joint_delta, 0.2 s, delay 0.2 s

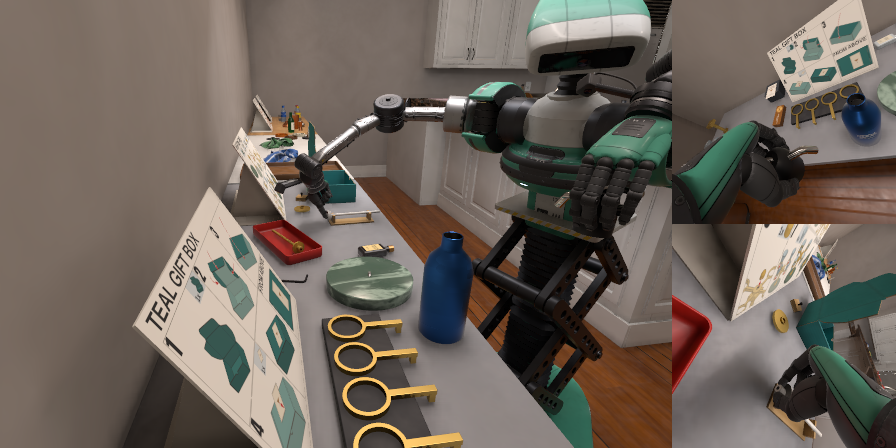R joints 103 55 -121 71 -100 103 -67, 448 -493 837, -39 12 -91, -28 -96 -1, 1, tips 15 35 124, 16 58 125, 6 44 68, -10 40 60, -21 40 55. L joints -28 97 59 131 81 -80 51, 434 280 1079, 0 1 -100, -100 -5 0, 39, tips 15 -21 124, 21 -74 125, 4 -75 126, -12 -68 122, -28 -69 109. Torso joints 232. Base. Camera 996 523 1256, -47 -80 -37, -86 50 1

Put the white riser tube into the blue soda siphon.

R539522511539497534502499t501512496i502489496m500500496r500501497l500501498 L501499500500500499500485t502469490i499520495m500514496r500500500l500500500 B500500500
